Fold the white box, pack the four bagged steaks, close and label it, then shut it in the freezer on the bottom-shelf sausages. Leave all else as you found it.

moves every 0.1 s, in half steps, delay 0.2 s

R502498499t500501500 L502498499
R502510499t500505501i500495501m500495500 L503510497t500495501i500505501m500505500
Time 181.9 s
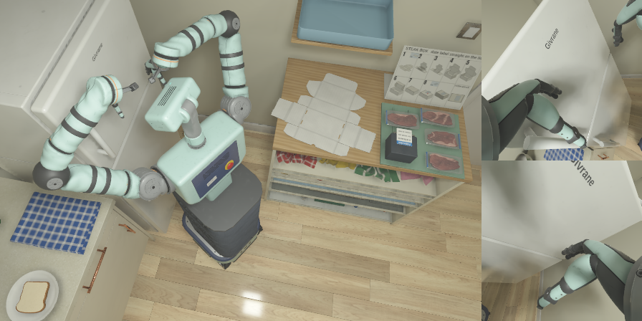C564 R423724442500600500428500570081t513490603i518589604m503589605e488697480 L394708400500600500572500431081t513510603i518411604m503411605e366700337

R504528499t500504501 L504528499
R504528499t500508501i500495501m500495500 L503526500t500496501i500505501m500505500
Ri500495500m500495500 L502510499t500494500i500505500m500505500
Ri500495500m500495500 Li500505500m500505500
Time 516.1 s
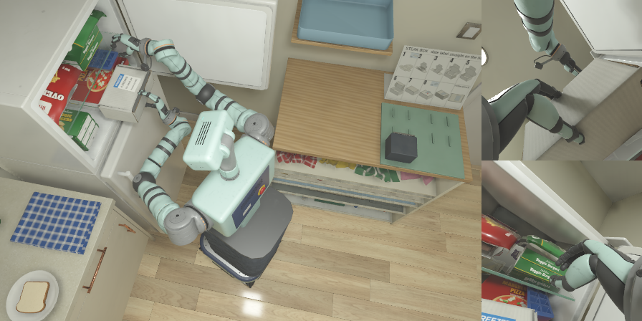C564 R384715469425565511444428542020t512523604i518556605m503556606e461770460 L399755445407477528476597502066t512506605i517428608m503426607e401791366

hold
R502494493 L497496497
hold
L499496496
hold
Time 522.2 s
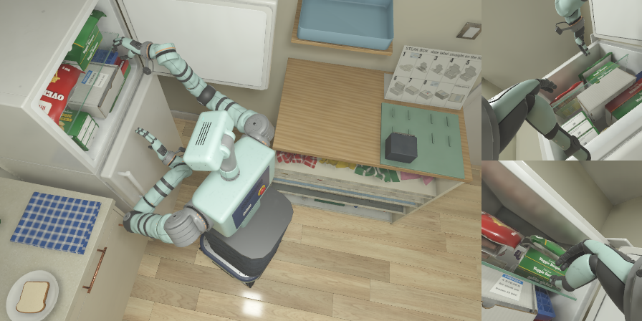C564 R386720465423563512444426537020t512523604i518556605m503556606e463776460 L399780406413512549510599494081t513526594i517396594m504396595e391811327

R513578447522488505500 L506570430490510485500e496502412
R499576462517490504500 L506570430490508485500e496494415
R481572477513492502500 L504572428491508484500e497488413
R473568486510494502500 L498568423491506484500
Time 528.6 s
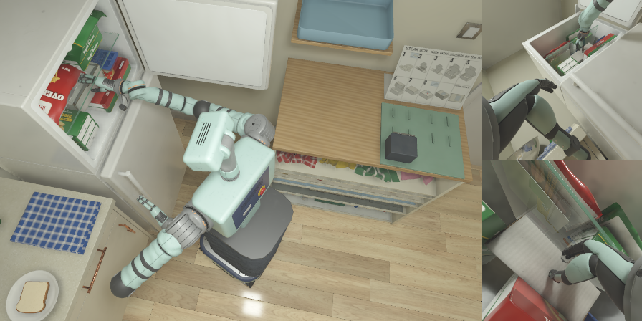C564 R342755459418555517446416511043t518533603i518588605m503589605e456783449 L397826353428547551538588473081t513526594i517396594m504396595e394796272

R474496506t491505496
R483496504t496502497
R493496504t502497500
Rt510493502
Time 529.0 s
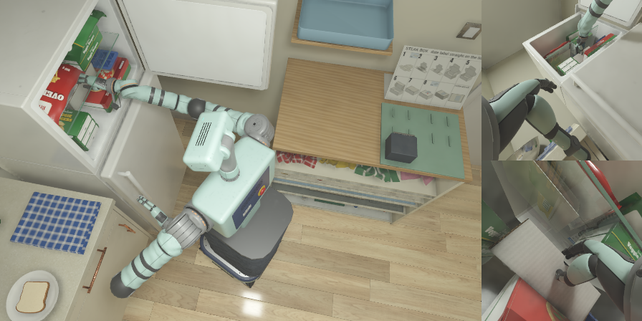C564 R335755460418555517446416511037t507539600i518588605m503589605e452775446 L397826353428547551538588473081t513526594i517396594m504396595e394796272

Rt517491503
Rt510493504
Rt501497503
R508496501t494500502 B501500501
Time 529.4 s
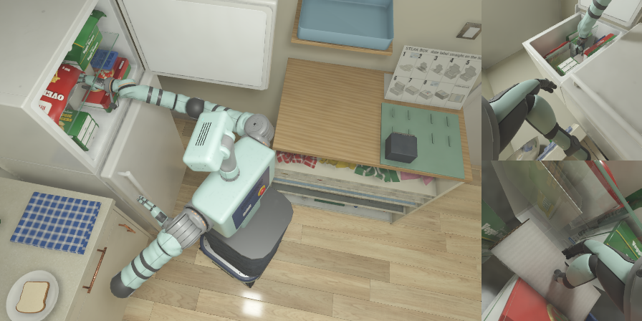C564 R334756461418555517446416511044t518532602i518588605m503589605e452774445 L397826353428547551538588473081t513526594i517396594m504396595e394796272

R511496504500502500500t494501501 B501501502
R513498510 B502501504
R519498510500502500500 B503501506
R524498516500504500500t499500500 B504502507
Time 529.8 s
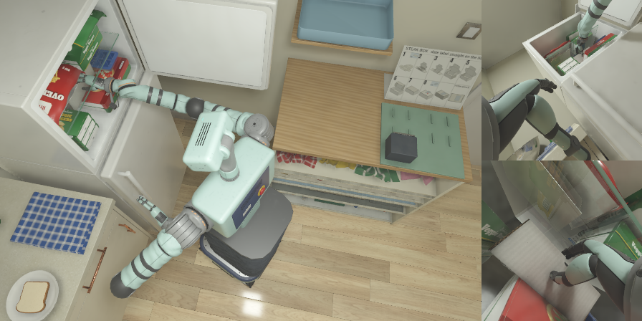C564 R334755461418555517446416511045t514531604i518588605m503589605e451776446 L396826353428547551538588473081t513526594i517396594m504396595e394796271

R527496519500504500500 B505502509
R531496521500504500500 B505503511
R536496524500504500500 B506503512
R539498525500506500500 B507503513
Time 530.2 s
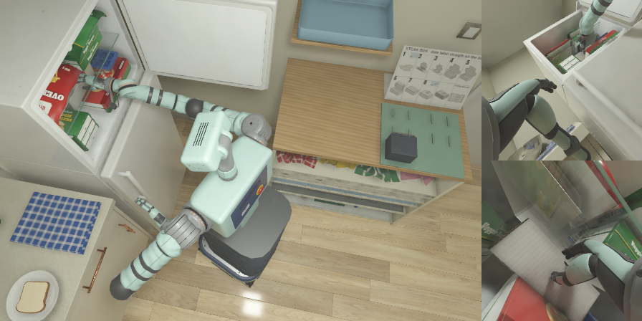C564 R334755461418555517446416511045t513531604i518588605m503589605e450780449 L394826351427547549539588474081t513526594i517396594m504396595e394796269

R542498528500506500500e525522526 B507504515
R546498532500506500500 B508504516
R550496534500506500500 B509504517
R552496537498508501500 B510505518
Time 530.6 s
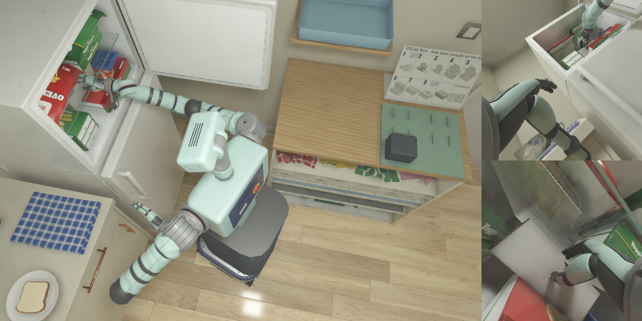C564 R334756461418555517446417511045t513531604i518588605m503589605e447786453 L391826347425547546540588475081t513526594i517396594m504396595e394796265

R554498538500508500500 B510505520
R554498538500508500500 B510505521
R561498540500508500500 B511506521
R562496542500510500500 B511506521
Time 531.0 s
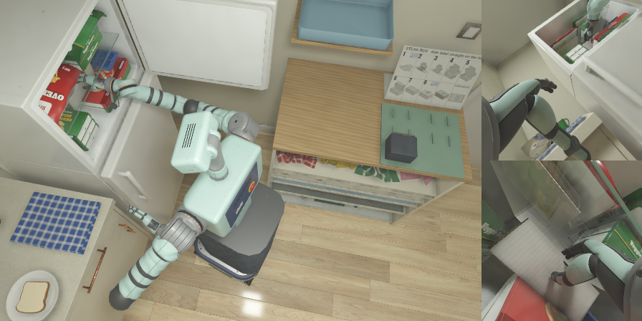C564 R334755461418555517446416511045t513531604i518588605m503589605e443792457 L387826342422547541541588478081t513526594i517396594m504396595e395796260

R560498543500510500500 B511506522
R564498545500510500500 B512506523
R564496545500510500500 B512506524
R564496545500510500500 B512506524
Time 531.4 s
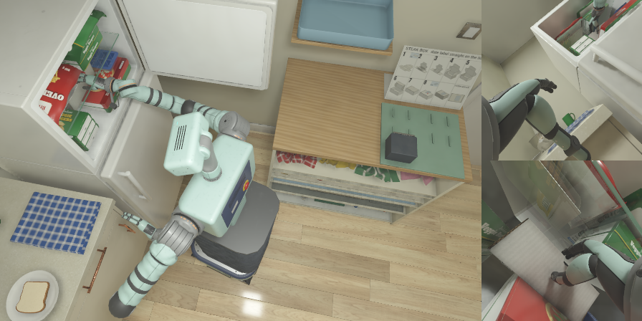C564 R335755461418555517446416511045t513531604i518588605m503589605e439798460 L382826335419547536543588481081t513526594i517396594m504396595e396796254

R566498547500508500500 B512506524
R566498547500508500500 B512506524
R564496545500510500500 B512506523
R564496545500510500500e545510528 B512506523
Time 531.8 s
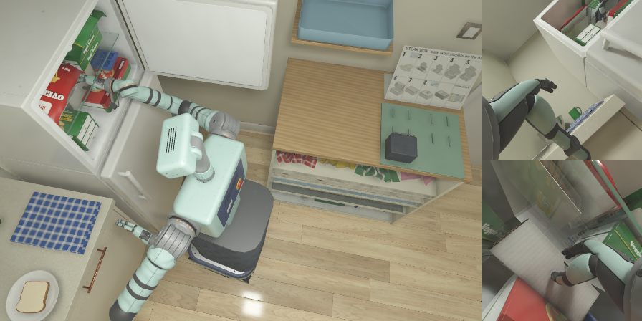C564 R334755461418555517446416511045t513531604i518588605m503589605e435802463 L378826328417547530544588484081t513526594i517396594m504396595e398796248

R563498544500510500500e546508529 B512506523
R563498544499510498500 B512506523
R560496543499510498500 B511506522
R558496540500508500500 B511505522
